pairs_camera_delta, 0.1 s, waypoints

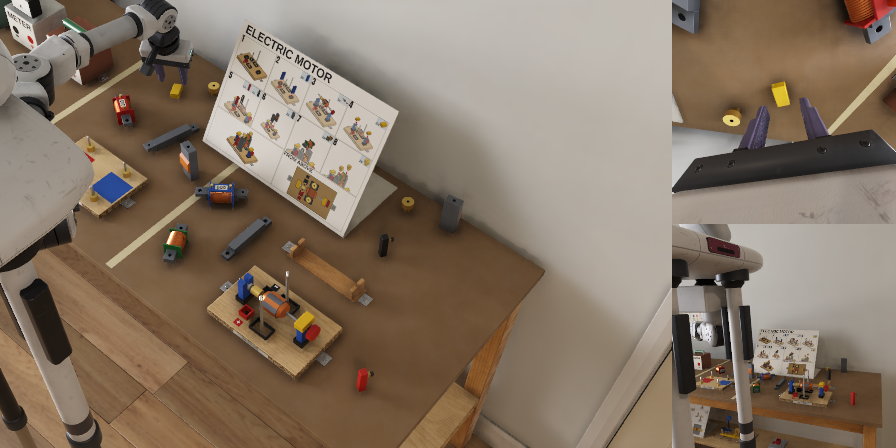R -385 -347 2099, -2 46 89, -99 -15 5, 43. Base. Camera 2277, 5 -63 -77

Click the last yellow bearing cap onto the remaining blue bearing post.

position x=+3 y=+16 z=+22 | base forward=+0 left=+0 turn_left=+0.0
